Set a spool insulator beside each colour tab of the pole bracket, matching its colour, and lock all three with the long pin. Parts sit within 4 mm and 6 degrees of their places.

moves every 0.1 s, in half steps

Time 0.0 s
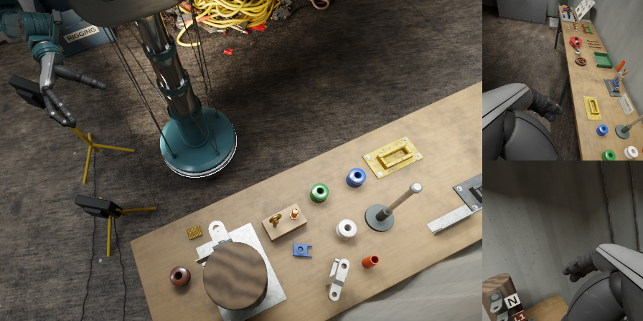C564 R399645360577552462464487408096t515488623i521606624m504606625e316647444 L488615412522566428425464444096t515512623i521394624m504394625e515551459

hold
B503500499
B512501495
B525502491
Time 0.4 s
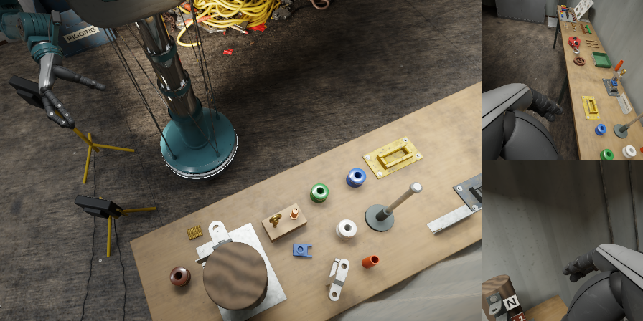C564 R398644358576552461463486408096t515488623i521606624m504606625e317647443 L488615409522566428424464445096t515512623i521394624m504394625e516551456

B537503487
B546503483
B554503480
B559504478
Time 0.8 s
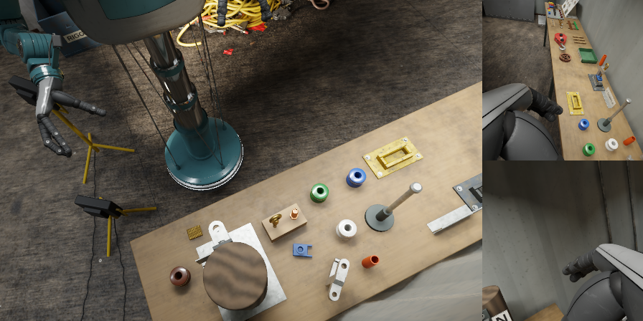C564 R402645338574552457458487410096t515488623i521606624m504606625e324647429 L494615384517566427422464449096t515512623i521394624m504394625e523551433

B562504477
B562504477
B561504477
B556504479
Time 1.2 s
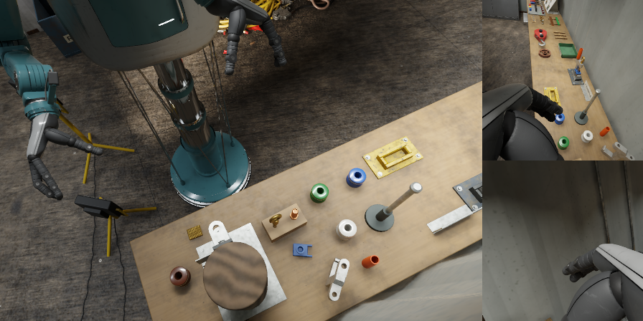C564 R404645313571552452451487414096t515488623i521606624m504606625e333647410 L499616352512566426418464455096t515512623i521394624m504394625e532551399

B549503482
B541502485
B531502488
B519502492
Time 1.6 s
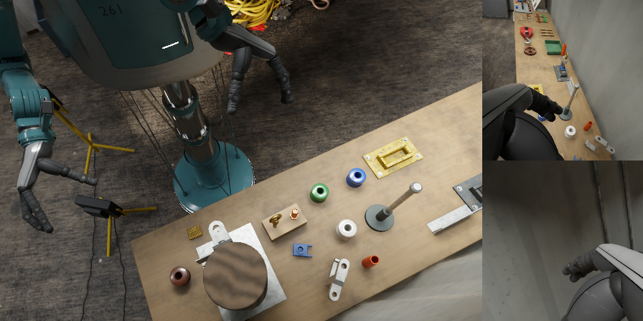C564 R404645297569552449448487416096t515488623i521606624m504606625e337647396 L501616332509566426416465458096t515512623i521394624m504394625e536551376

hold
hold
hold
hold
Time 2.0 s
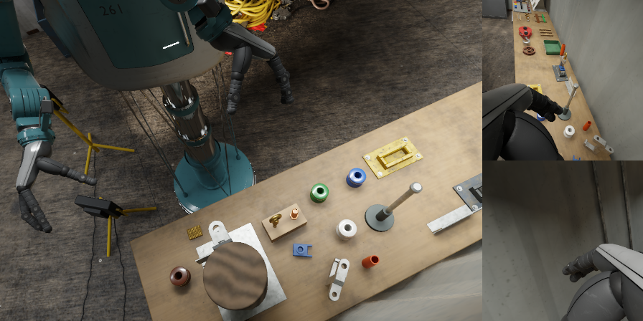C564 R403645299568552449448486416096t515488623i521606624m504606625e338647395 L500615334509566425416464459096t515512623i521394624m504394625e536551374

hold
hold
hold
hold
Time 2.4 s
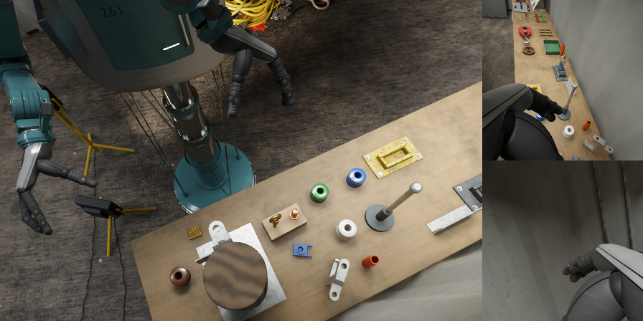C564 R404645298568552449448487416096t515488623i521606624m504606625e338647395 L501615332509566425416464459096t515512623i521394624m504394625e536551374

hold
hold
hold
R500502500e505506503 L500502500
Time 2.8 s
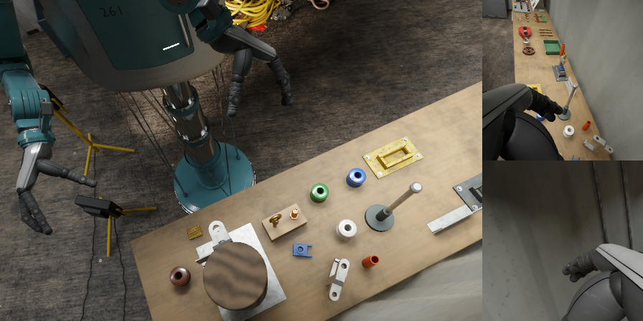C564 R404645297568552449448487416096t515488623i521606624m504606625e338647395 L501616332509566425416464459096t515512623i521394624m504394625e536551374

R500510500e522522513 L498510501e504518499
R500522500e533538520 L500522500e506536498
R500534500e535550520 L502534499e506548498
R500544500e534556521 L502544499e506556498
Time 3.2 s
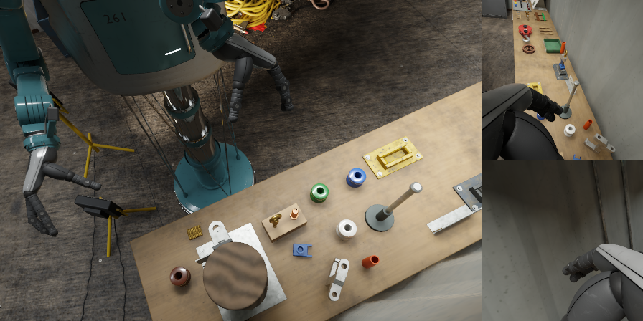C564 R404651298568552449448487416096t515488623i521606624m504606625e344654399 L501621332509566425416464459096t515512623i521394624m504394625e537558373

R500552500e535556523 L500552500e503560495
R500552500e531552518 L500550500e503556495
R500544500e523548512 L500544500e503552497
R500540500e519546507 L500542500e503548497
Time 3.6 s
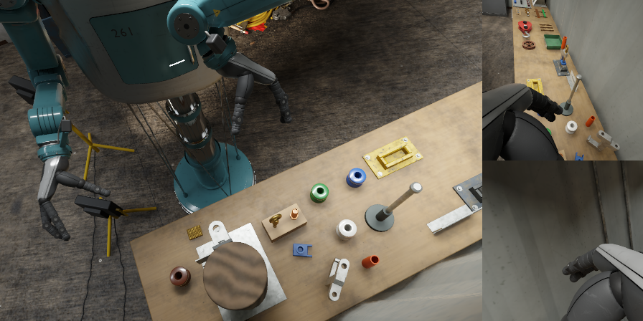C564 R404661298568552449448487416096t515488623i521606624m504606625e350665403 L501632332509566425416464459096t515512623i521394624m504394625e538570372

R500542500e518546508 L500542500e503548497
R500544500e518546508 L500542500e503550497
R500540500e515546505 L500540500e503548497
R500538500e517546504 L500540500e503546497
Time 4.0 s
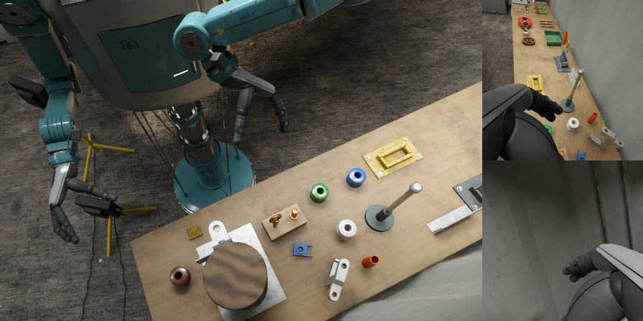C564 R404670298568552449448487416096t515488623i521606624m504606625e354675404 L501641332509566425416464459096t515512623i521394624m504394625e539581372

R500540500e517546504 L500540500e503548497
R500544500e516546507 L500544500e502550496
R500542500e518546506 L500542500e502550496
R500544500e518546506 L500542500e503552495
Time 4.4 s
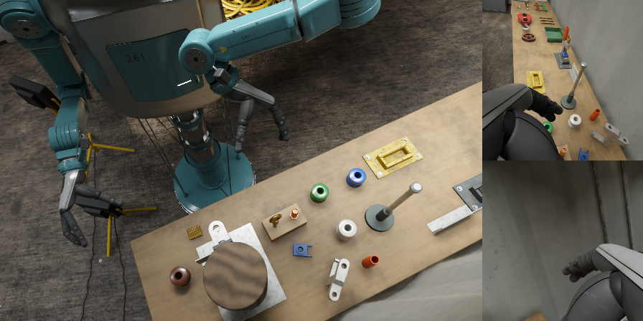C564 R403680298568552449448487416096t515488623i521606624m504606625e357685405 L501650332509566425416464459096t515512623i521394624m504394625e539591371

R500544500e518546506 L500544500e503552495
R500542500e521546506 L500542500e503552495
R500538500e522546505 L500538500e505550496
R500530500e523546502 L500532500e503546497
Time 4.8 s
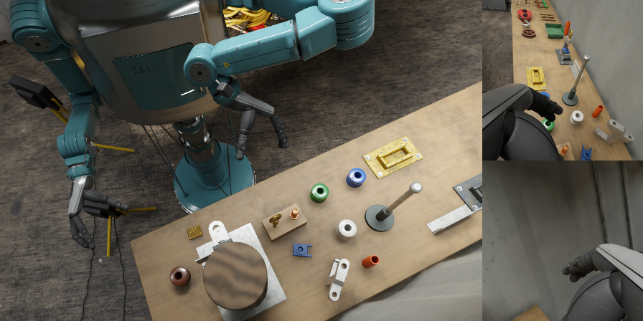C564 R403689298568552449448487416096t515488623i521606624m504606625e362695407 L501659332509566425416464459096t515512623i521394624m504394625e540602370

R500518500e523534502 L500520500e503534497
R500508500e518514503 Le502518499
Re511502504
hold
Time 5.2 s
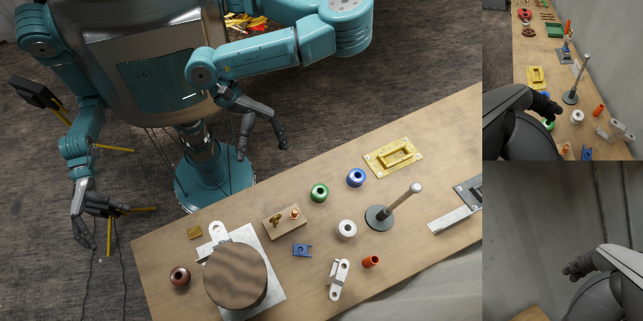C564 R404690298568552449448487416096t515488623i521606624m504606625e365700407 L501660332509566425416464459096t515512623i521394624m504394625e540607370

hold
hold
R503508497t500505501i500495501m500494500 L514514498t500495501i500505501m500506500e508496509
R505516496t500511501i500489501m500489500e486498496 L530528495502498499500t500489501i500511501m500511500e513490515
R508526494501498502500t500511501i500487501m500488500e474498494 L551546496503496497500t500489501i500513501m500512500e522498523
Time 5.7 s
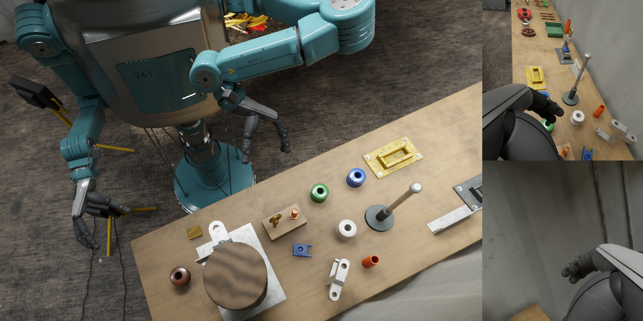C564 R404691297568552449447487416091t515494624i521599626m504600625e364699407 L504663332509566426416465458091t515506624i521401626m504400625e542606371

R511538488t500509500i500492500m500494500e470498489 L567562495505494496500i500505500m500501500e532520528
R514546483501498502500t500508501m500498500e466496482 L574572500505492496500t500492501i500504501m500502500e536536530
R516554481504496502500t500501500m500498500e465496475 L576576506503492495500t500499500i500501500m500503500
R517556480504494502500t500503500i500498500e478498474 L574578513505492493500t500497500i500503500m500505500
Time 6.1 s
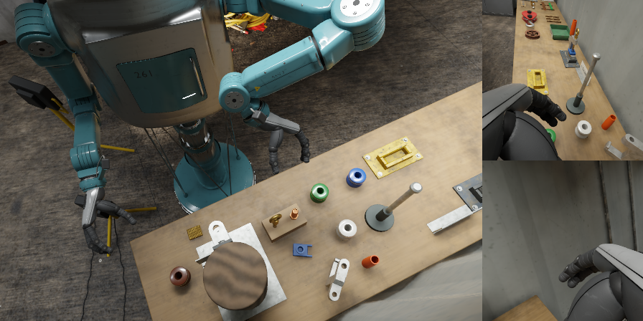C564 R407701294569554452450487415074t515503625i521591626m504594625e358699403 L519678332515568428417469453075t515497625i521408626m504406625e549612378

R517558480503494503500t500512500i500492500m500496500 L571578518505490493500m500505500
R517556477504494505500t500499500i500501500m500499500 L569578522505490493500t500497500m500502500
R519556476507492505500t500507500i500495500m500495500 L569580525506490495500t500486500i500507500m500505500
R518556474507490505500t500495500i500502500m500498500 L566580528508488494500t499500500i500499500m500501500
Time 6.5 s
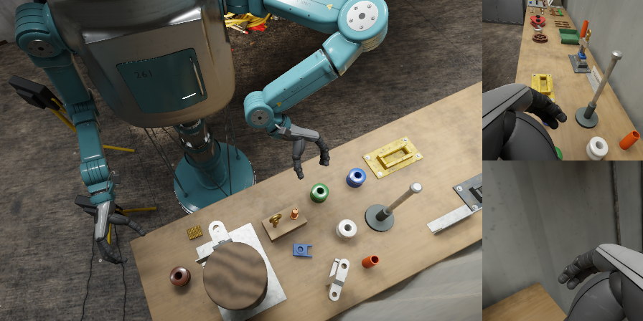C564 R411714289570557457454489412066t515508625i521588626m504590625e357699397 L535695336524570432420475446066t515492625i521412626m504410625e554621383

R517556477507490505500m500499500 L561580532506488492500t500494500i500504500m500504500e514552522
R517556477508490506500 L560580536506488492500t500507499i500497499m500499500e511560525
R520554475508490506500t500498499 L559580539508488491500e511560528
R519554473508490506500 L558580540508486491500e505558525
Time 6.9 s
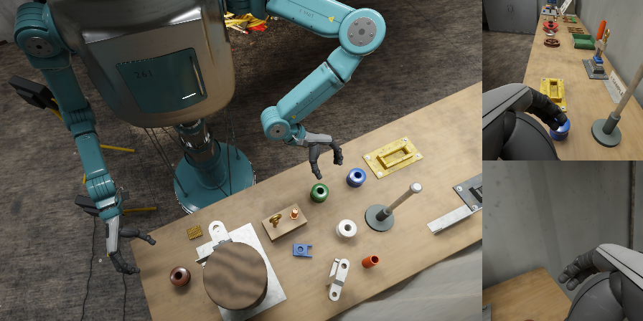C564 R415726284570562466462492408069t515505625i521589626m504589625e357698388 L549713344534571439424483438067t515494624i521411625m504411625e557633388

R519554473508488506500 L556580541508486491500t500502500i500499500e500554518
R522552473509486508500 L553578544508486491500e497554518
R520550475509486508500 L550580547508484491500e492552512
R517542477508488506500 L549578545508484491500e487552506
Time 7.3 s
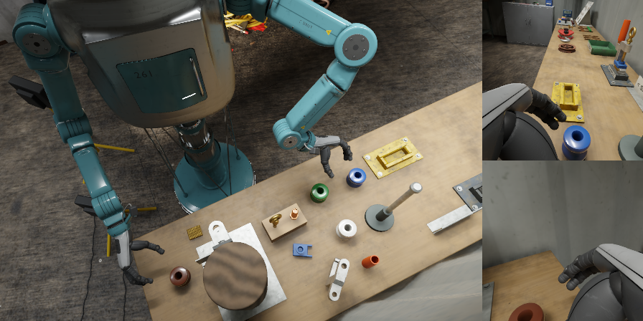C564 R419738279570568477471497404070t515504624i521589626m504589625e357695376 L561730354546572447430492429070t515496624i521410625m504411625e556645392

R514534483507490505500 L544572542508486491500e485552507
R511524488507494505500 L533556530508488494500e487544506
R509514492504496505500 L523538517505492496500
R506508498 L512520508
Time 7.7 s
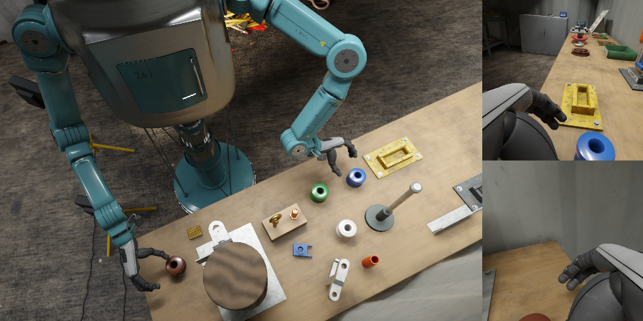C564 R422743276568571483476500403070t515504624i521589626m504589625e358693368 L569743360554571455437500423070t515496624i521410625m504411625e553654393

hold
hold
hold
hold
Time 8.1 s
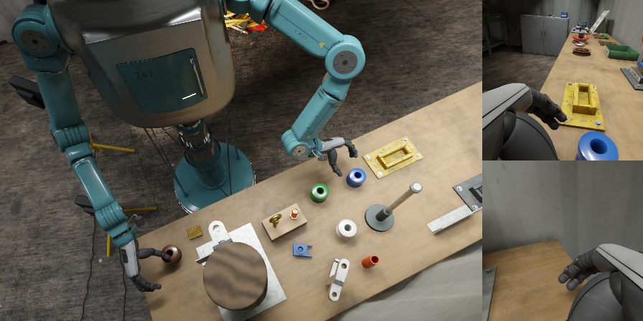C564 R422744276568571484477500403070t515504624i521589626m504589625e358693368 L570744361554571455437500423070t515496624i521410625m504411625e553654393

R498496501 L504504499499506498500
R497494503500498500500 L509510498500512497500
R495494507 L517522496499518496500
R493492511500498500500 L525530489496524495500t500497500i500504500m500503500
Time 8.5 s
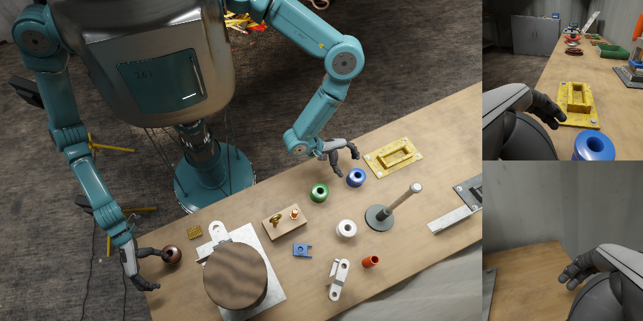C564 R421743277568571484478500403070t515504624i521589626m504589625e357693369 L572746360552570451431500428070t515496624i521410625m504411625e553655393

R492490515 L530538480497518497500t500495500i500506500m500505500
R489490518500498500500 L529540472t500495500i500506500m500505500
R486492520500496500500 L525536474500502500500t500495500i500506500m500505500
R483494523 L519526479t500495500i500505500m500505500
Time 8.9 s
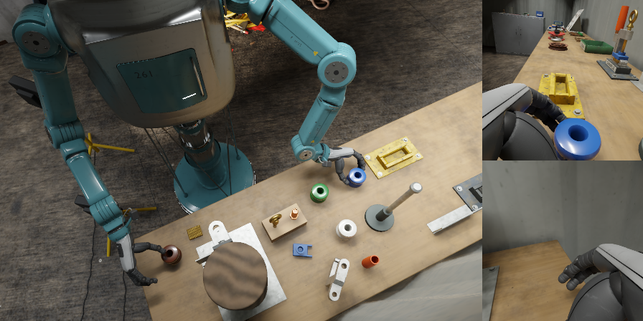C564 R419741281568572485479500402070t515504624i521589626m504589625e352693372 L578754355548569446425501434059t515491624i521417625m504416625e549661391

R484496527500496500500 L511514488t500495500i500505500m500505500
R483500530500496500500 Lt500496500i500505500m500505500
R482504528500496500500 Lt500496500i500505500m500501500
R485508526500496500500 Lt500496500i500505500m500499500
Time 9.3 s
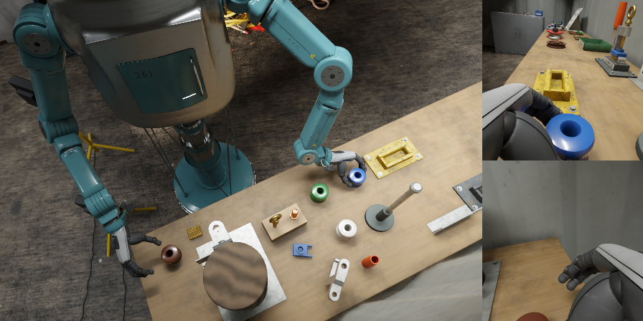C564 R415741287569572487482500402070t515504624i521589626m504589625e347693376 L579756353548569446425501434048t515485624i521424625m504421626e548662391

R488508520500496500500 Lt500496500i500505500m500499500
R492508518 Lt500496500i500499500
R492508515500498500500 Lt500496500i500498500
R493508511500498500500 Li500503500m500502500
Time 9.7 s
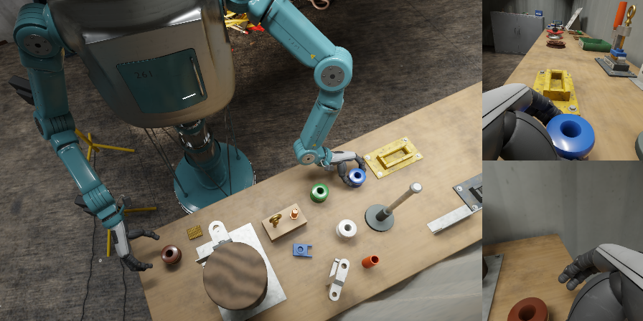C564 R413742291569572488484500401070t515504624i521589626m504589625e344692379 L579756353548569446425500434044t515482624i521425625m504420626e548662391

R497506508 Lt501486498i500511499m500506499
R500506506 Lt502477494i500517496m500509498
Lt502474493i500517496m500509498
Lt502473492i499518495m500511497
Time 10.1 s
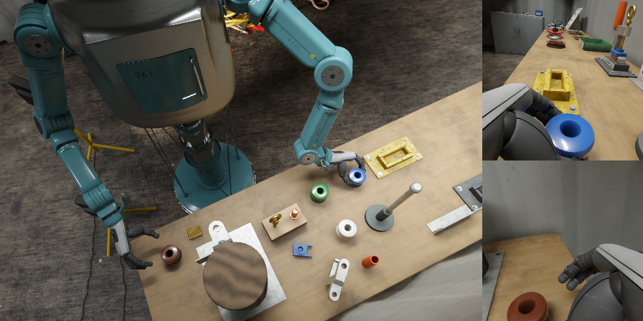C564 R413743292569572489484500401070t515504624i521589626m504589625e343692380 L579756353548569446425500434039t515479624i521429625m504422625e548662391

Li499517496m500511498
Lt502476493i499515496m500510498
R500502500 L500498500t501482496i500512498m500507499
R507510499 L498484501
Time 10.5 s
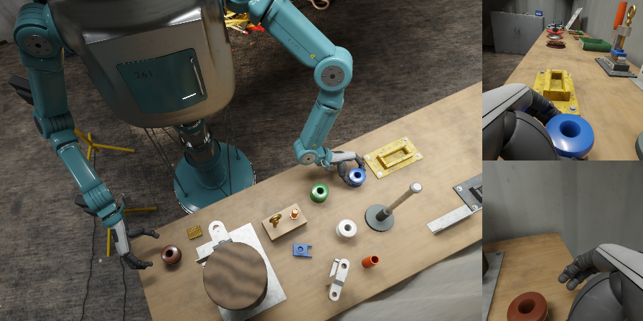C564 R413744292569572489484500401070t515504624i521589626m504589625e343692380 L579756353548569446425500434039t515479624i521429625m504422625e548662391

R519518497500498500500t500504500i500498500m500497500 L496466501500504500500
R527526495t500506500i500496500m500495500 L483448501500510500500
R533534496500500500500t500506500m500495500 L463438503500516500500t503479495i500512497
R536538496t500506500i500496500m500495500 L439438502500520500500t503476493i500514496m500509498
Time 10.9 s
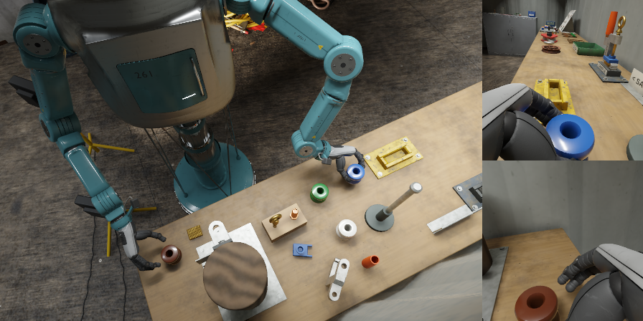C564 R418749291569572490485500401061t515509624i521585626m504585625e349694378 L575746353544569443420500439039t514480624i521429625m504422625e553654394

R535536494t500505500i500496500m500495500 L421444499500522500500t503473493i499516496
R527528495t500504500i500496500m500495500 L411452494499524498500t504472492m500510498
R521522497t500504500i500495500m500495500 L407462490499524498500
Rt500504500i500495500m500495500 L405472484500524500500
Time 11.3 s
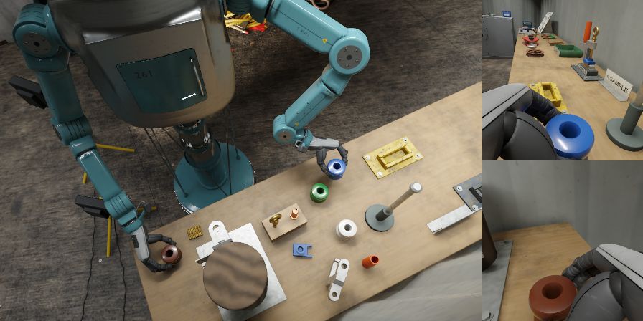C564 R425755290569571489485500401050t515515624i521580626m504579625e357696375 L556735353534569436411501454038t515479624i520429625m504423625e555651394

R503504500t500504500i500495500m500499500 L402478478498524501500
Rt500504500i500494500m500501500 L401484477498524501500
Ri500494500 L401490474500524500500
Rt500498500i500494500 L403496470500522500500
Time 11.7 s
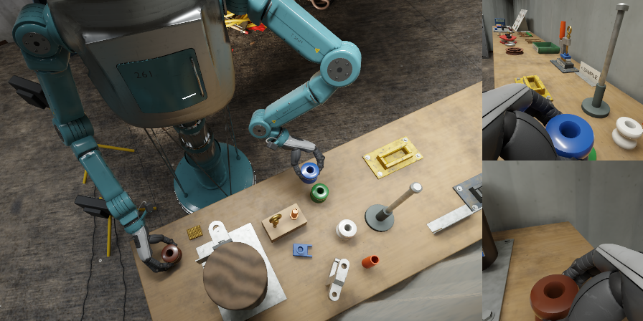C564 R425756290569572489485500401043t516518624i521574626m504579625e358696375 L534732348522569431404500471038t515479624i520429625m504423625e549654386

Rt499500500i500499500m500499500 L405500466500522500500
Rt500511498i500493498m500496499 L405506463500524500500
Rt501522496i500488497m500493499 L408508460500524500500
Rt502528493i499484496m500490498 L408512457500524500500
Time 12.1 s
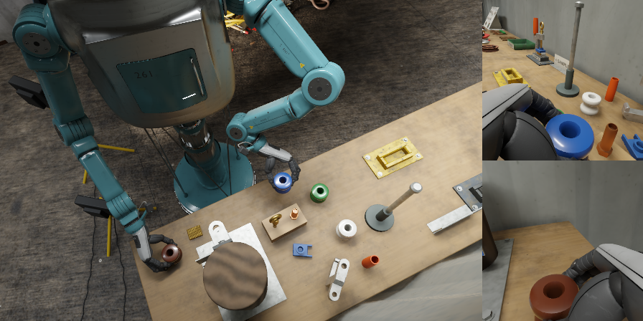C564 R425756290569572489485500401040t515519624i521571625m504578625e358696375 L513733340510569428401500487038t515479624i520429625m504423625e538660376

L410514453500522500500
Rt502528493i499483496m500489498 L413516451498522501500
Rm500490498 L415520449500522503500
Rt502528492 L418522444501524502500
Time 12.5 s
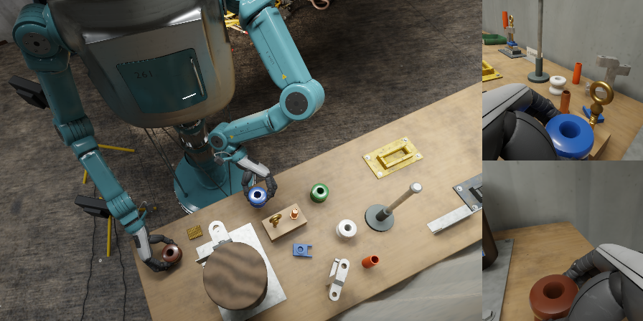C564 R425756290569572489485500401039t515519624i520570625m504577625e358696375 L493737329497568427400500504038t515479624i520429625m504423625e525664368

L421522441500524500500
L428522438500522500500
L440522439500520500500
L459514449500514500500
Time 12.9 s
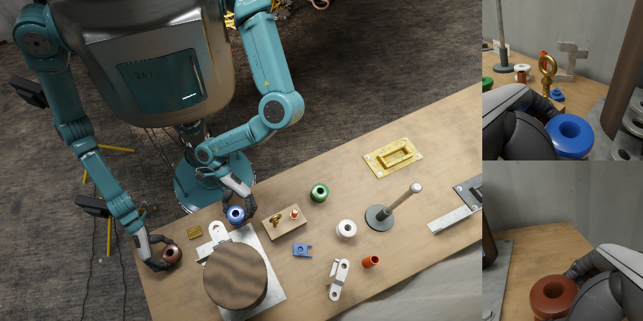C564 R425756290569572489485500401039t515519624i520570625m504577625e358696376 L477742316486569429402500520038t515479624i520429625m504423625e512666364

L477506464500510500500
L492502481
L499500493
hold
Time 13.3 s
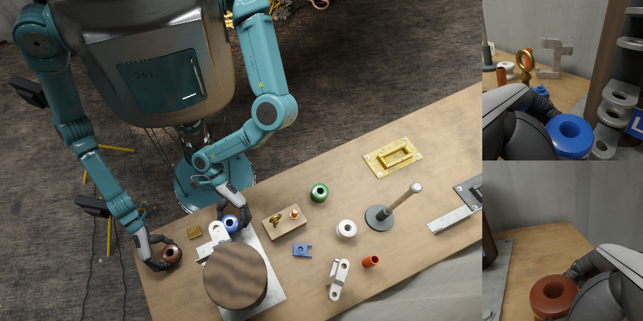C564 R425756290569572489485500401039t515519624i520570625m504577625e358696376 L474743311483569429403500524038t515479624i520429625m504423625e509666363

hold
L499498490501500502500
L498498476
L496500467
L494500465
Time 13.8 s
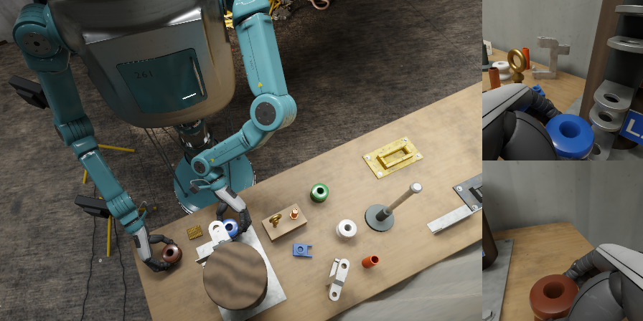C564 R425756290569572489485500401039t515519624i520570625m504577625e358696376 L473743306482569430403500524038t515479624i520429625m504423625e508665362

L493498458
L492498454
L493500461
L497502471
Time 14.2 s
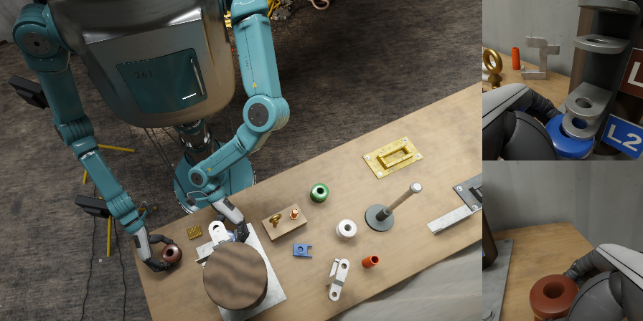C564 R425756290569572489485500401039t515519624i520570625m504577625e358696376 L472743297482569430403500524038t515479624i520429625m504423625e503665361

L498500486
L499498496
hold
hold
R500496500 L500502500t502479495i501513497m500507499
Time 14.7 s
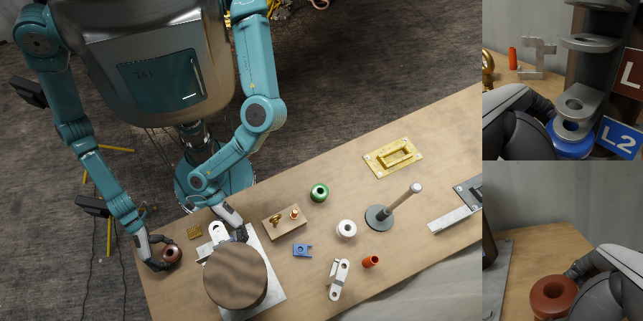C564 R425756290569572489485500401039t515519624i520570625m504577625e358696376 L472743295482569430403500524038t515479624i520429625m504423625e502665360

R499490498 L500502500500498500500t501493499i500504499m500502500
R499484498 Lt500501500i500499500m500499500
R500478500 Lt500501500i499499500m500499500
R500474500 Lt500501500i500499500m500498500
